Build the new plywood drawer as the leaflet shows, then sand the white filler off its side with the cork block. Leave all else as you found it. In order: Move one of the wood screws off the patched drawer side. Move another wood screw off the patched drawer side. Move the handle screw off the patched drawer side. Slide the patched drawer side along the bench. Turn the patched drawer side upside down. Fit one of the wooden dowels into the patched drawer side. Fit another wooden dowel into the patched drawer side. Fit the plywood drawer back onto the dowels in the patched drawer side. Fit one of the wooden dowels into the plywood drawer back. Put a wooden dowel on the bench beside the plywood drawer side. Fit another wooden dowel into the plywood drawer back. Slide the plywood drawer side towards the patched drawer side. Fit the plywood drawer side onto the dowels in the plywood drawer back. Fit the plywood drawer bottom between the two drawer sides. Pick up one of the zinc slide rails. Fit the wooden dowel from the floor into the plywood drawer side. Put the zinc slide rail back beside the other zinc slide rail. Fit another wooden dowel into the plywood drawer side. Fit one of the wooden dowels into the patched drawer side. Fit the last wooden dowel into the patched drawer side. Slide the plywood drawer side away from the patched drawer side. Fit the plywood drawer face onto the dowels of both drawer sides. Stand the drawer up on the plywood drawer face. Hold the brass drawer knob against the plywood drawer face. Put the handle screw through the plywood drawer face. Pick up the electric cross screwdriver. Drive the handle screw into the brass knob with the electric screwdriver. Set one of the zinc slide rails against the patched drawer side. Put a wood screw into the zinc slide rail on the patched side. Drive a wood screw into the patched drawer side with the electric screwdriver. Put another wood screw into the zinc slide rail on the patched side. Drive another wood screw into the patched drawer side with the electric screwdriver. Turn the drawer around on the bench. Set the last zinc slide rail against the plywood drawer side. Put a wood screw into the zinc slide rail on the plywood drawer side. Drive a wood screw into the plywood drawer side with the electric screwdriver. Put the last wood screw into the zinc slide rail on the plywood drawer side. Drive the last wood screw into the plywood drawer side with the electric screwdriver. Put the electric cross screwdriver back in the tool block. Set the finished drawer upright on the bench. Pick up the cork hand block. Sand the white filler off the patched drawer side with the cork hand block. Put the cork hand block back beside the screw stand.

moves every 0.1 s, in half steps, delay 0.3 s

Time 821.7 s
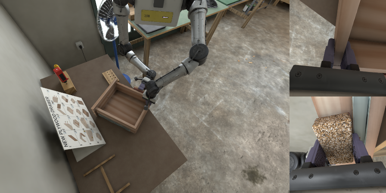C558 R504707390453500412498600501054e469686485 L518708368498600501412498547016e583626404

hold
hold
hold
hold
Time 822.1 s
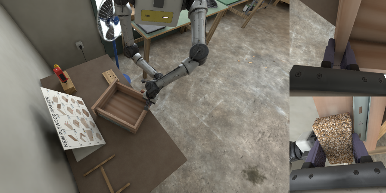C558 R514707385451500413498600501054e479684478 L518708368498600500412498547016e583626404

hold
R464496499499504498500
R436496515499502498500
R394496535500502500500
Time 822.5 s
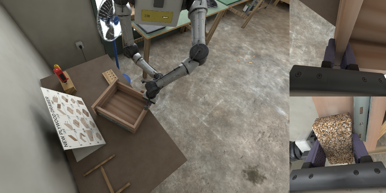C558 R514707385451500413498600501054e479684478 L518708368498600500412498547015e583626404

R370498546500500500500
R358496550500496500500
R366494547500494500500
R396494534500496500500
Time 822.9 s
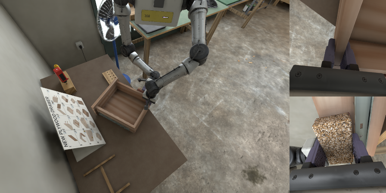C558 R505706390453500412498600501054e469686485 L518708369498600500411498546015e583626404

R442496515e441486518
R516500478499502498500
R581500448500506500500
R620500427500508500500
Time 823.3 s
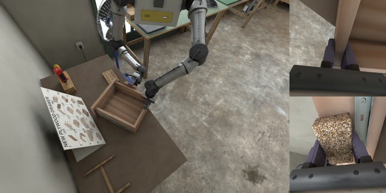C558 R480705401457500410498600501054e445684499 L517708370498600500411498546016e583626403

R623498424499510498500
R606496432500512500500
R577496446500510500500
R495496484500504500500
